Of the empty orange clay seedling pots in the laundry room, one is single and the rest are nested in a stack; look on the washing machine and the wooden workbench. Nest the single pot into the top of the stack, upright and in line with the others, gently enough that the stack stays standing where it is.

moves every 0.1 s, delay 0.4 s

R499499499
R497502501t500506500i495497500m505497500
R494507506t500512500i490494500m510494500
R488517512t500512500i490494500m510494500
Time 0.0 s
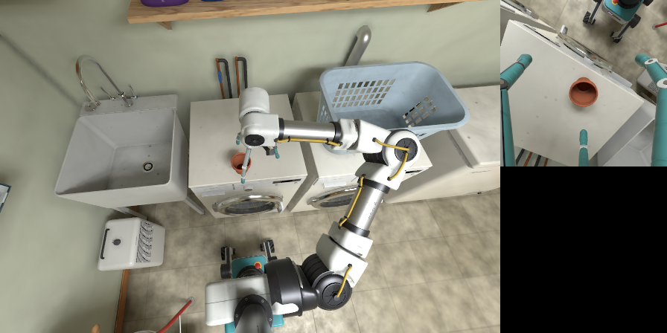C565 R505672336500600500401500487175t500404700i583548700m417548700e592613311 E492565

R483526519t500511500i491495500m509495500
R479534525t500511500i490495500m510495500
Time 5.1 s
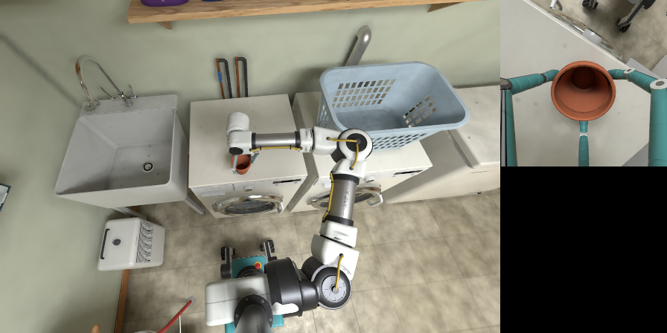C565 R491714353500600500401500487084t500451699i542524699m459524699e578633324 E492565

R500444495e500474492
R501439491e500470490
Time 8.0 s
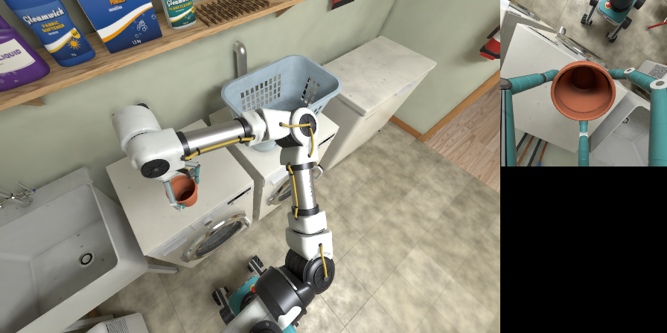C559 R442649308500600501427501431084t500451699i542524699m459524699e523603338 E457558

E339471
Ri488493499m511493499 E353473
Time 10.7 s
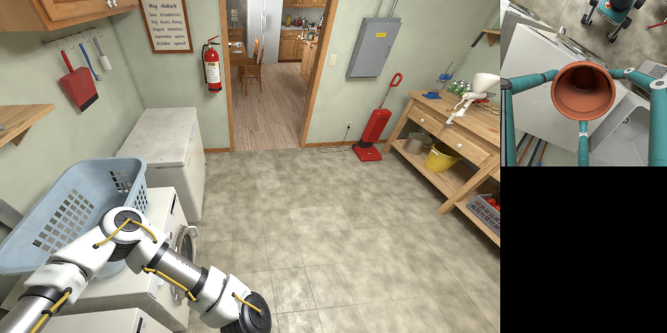C543 R405655233499600500504501400084t500451699i542524699m458524699e435609314 E408542

E667507
E655506
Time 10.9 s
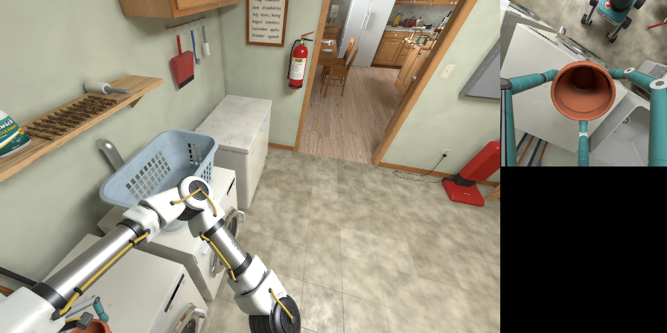C544 R414654270500600501466501406084t500451699i542524699m458524699e473608333 E431543

E640506
E622505
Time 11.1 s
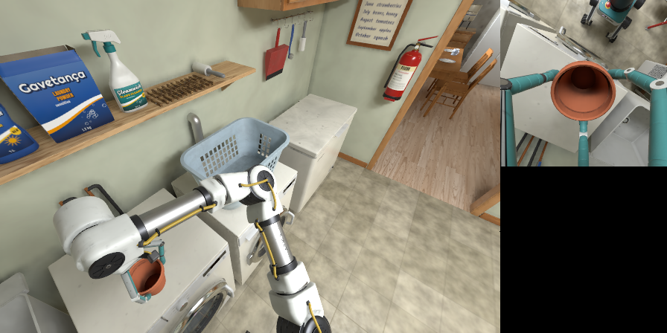C545 R437654301500600501432501427084t500451699i542524699m459524699e517608337 E453544

E602505
E578504
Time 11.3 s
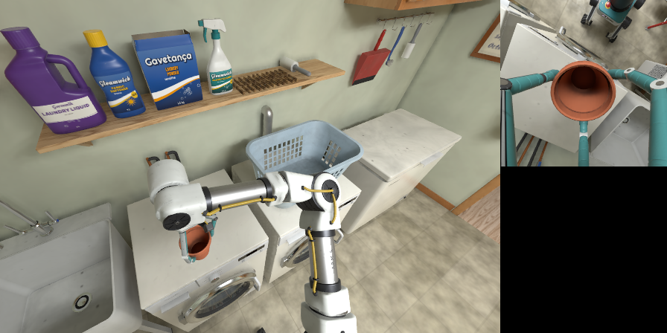C545 R468653320500600501410501456084t500451699i542524699m459524699e555607324 E475545

E553502
E529501
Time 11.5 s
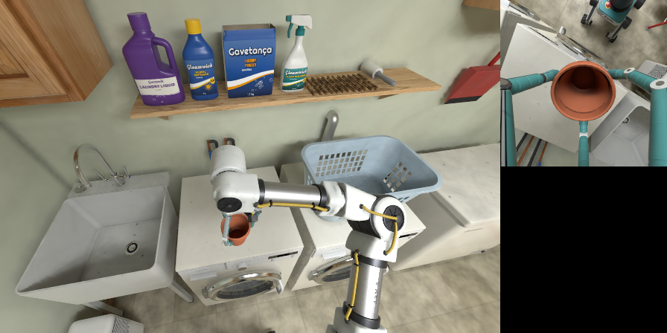C546 R497653326500600501401501486084t500451699i542524699m459524699e581607304 E492546

hold
hold
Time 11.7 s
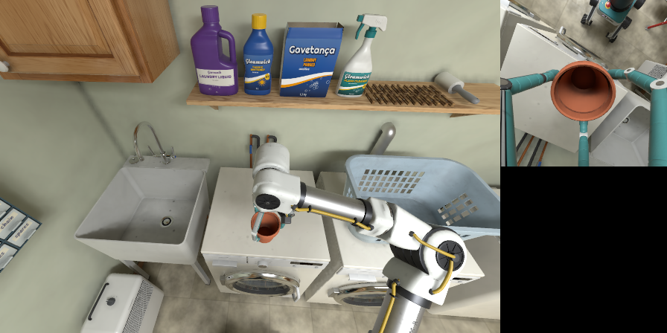C547 R519653325501600501400501508084t500451699i542524699m459524699e596607285 E505546

hold
hold
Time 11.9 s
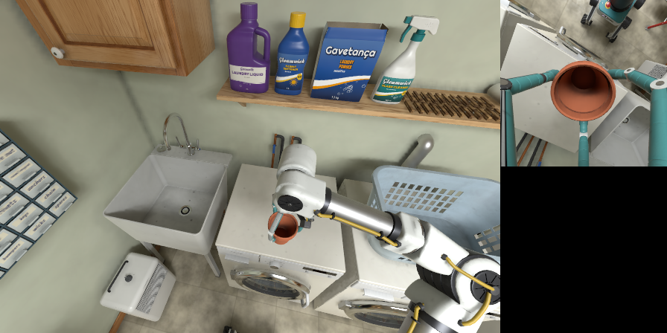C547 R530653322501600500402501519084t500451699i542524699m459524699e602607274 E511547

hold
hold
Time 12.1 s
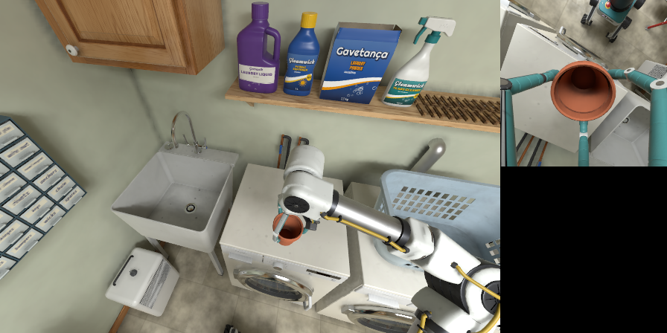C547 R532653322501600500402501521084t500451699i542524699m459524699e603607272 E513547

B499499499
B495495492
B488488480
B479480468
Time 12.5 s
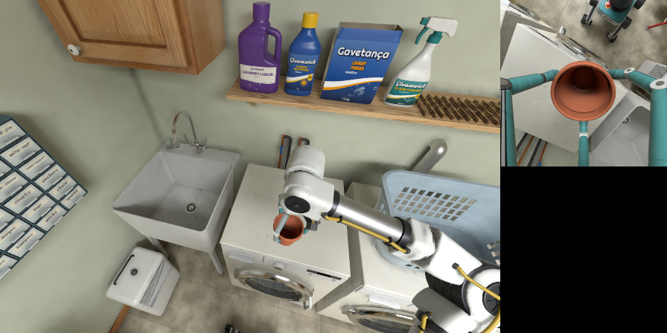C547 R532653322501600500402501522084t500451699i542524699m459524699e603607271 E513547

B471472457
Rt500508500i489493499 B465466447
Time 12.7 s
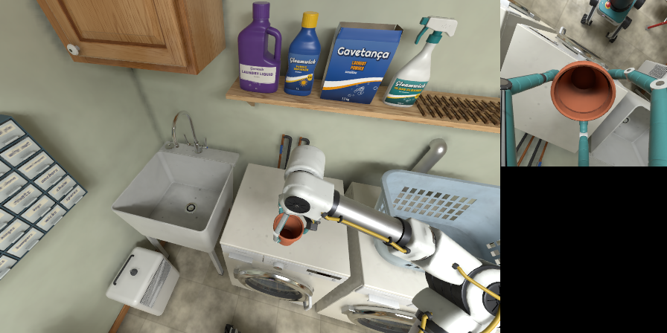C547 R533653321501600500402501522084t500451699i542524699m459524699e603607271 E513547

B460463439
B456460433
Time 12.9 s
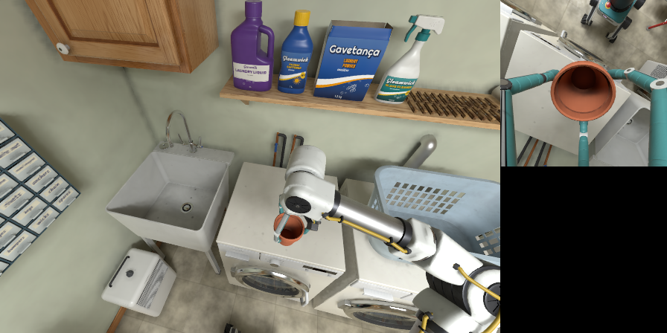C547 R534653321501600500402501522084t500451699i542524699m459524699e605607272 E513547

Rt500510499i487492498m512493499 B453458429
Rt500512499i486491498m513492499 B451458427
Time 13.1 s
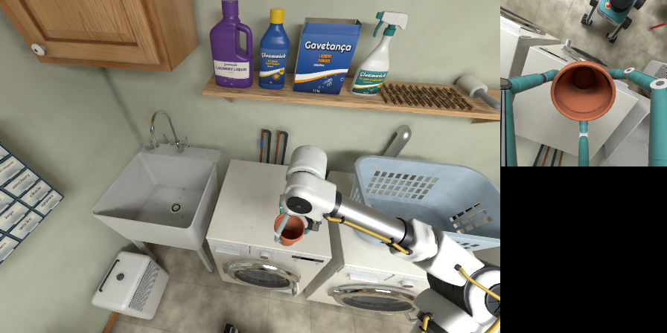C547 R534653321501600500402501522084t500451699i542524699m459524699e604607274 E513547

B451458427
Rt500510499i487491498m512492499 B453459430
